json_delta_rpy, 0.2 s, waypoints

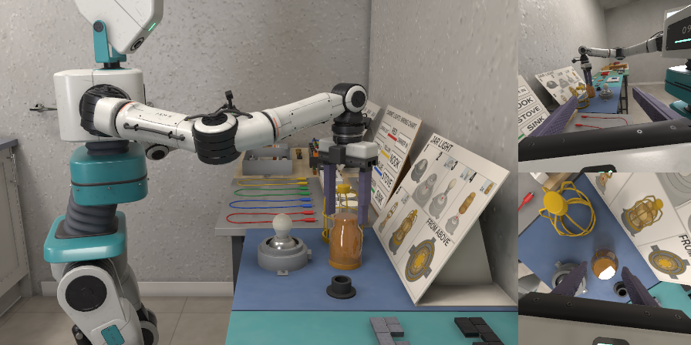R 555 -423 122, 1 0 -100, 44 -90 0, 80. L 448 130 239, -7 -100 -7, -100 7 1, 128. Camera 103 -1357 475, 25 94 -24, 96 -27 -2

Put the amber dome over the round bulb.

{"right": {"position": {"x": 0.4, "y": 0.5, "z": -10.0}, "rotation": {"roll": -0.1, "pitch": 0.2, "yaw": 0.0}, "grip": 0.41}, "left": {"position": {"x": 0.0, "y": -0.1, "z": 0.0}}}
